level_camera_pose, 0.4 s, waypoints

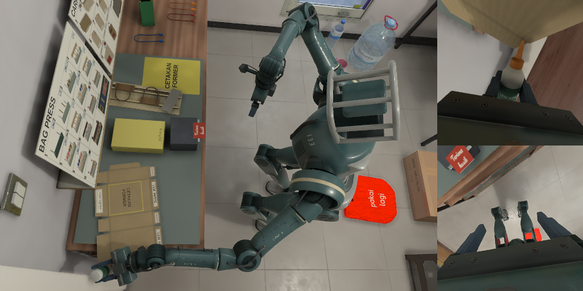R 264 1015 631, 0 100 0, 32 0 95, 110. L -257 1185 37, -91 34 -24, 33 23 -92, 34. Base. Camera 1259, 11 91 40, 99 -12 0
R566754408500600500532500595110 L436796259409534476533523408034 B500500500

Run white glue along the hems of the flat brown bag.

L455800269415546476517482403030
